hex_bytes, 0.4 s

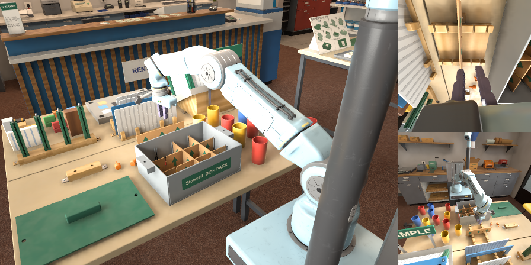R -164 513 1056, -1 100 2, 71 3 -70, 19. Base. Camera 661, -1 50 87, 100 3 0

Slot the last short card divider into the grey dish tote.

7EB74A9887FB803A83BC6800800800
